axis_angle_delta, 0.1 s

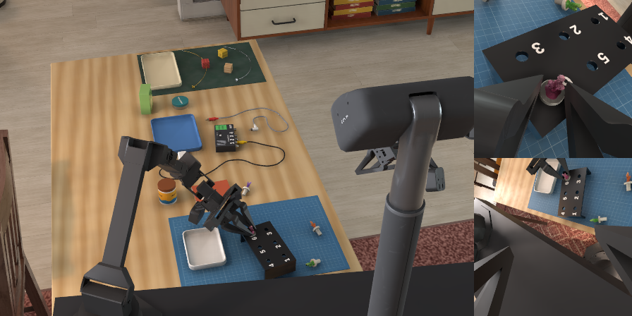R 253 -98 1070, 18 67 -72, 59 -66 -46, 66. L 388 146 785, -39 -68 -62, -87 50 0, 19. Camera -881 284 2050, 78 -7 -63, -10 -100 -1

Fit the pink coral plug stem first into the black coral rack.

right position: 0.0 0.0 0.0
left position: 0.0 0.0 0.8; rotation: 0.90 0.33 0.29 0.3; gripper: 0.9
